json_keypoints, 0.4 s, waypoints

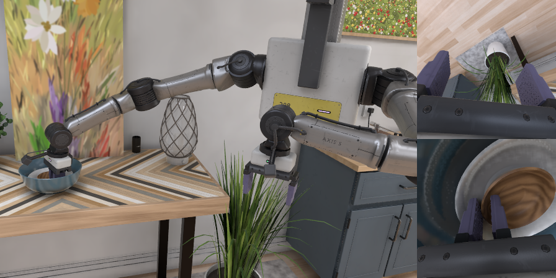R 383 -771 799, -2 -14 -99, -27 -95 14, 15. L 449 2 999, 0 0 -100, 0 -100 0, 94. Base. Camera 1214 171 1367, -87 -38 -31, -43 90 8
{"right": {"points": [386.2, -754.1, 918.2, 388.0, -754.5, 796.9, 378.6, -788.1, 802.0]}, "left": {"points": [448.7, 2.0, 1118.5, 448.6, -54.9, 998.5, 448.6, 59.1, 998.5]}, "base": [0.0, 0.0, 0.000]}

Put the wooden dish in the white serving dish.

{"right": {"points": [386.7, -753.5, 969.7, 388.5, -753.5, 848.4, 379.1, -787.1, 853.4]}, "left": {"points": [448.7, 1.8, 1118.7, 448.7, -55.1, 998.7, 448.6, 58.9, 998.7]}, "base": [-0.1, 0.1, 0.000]}
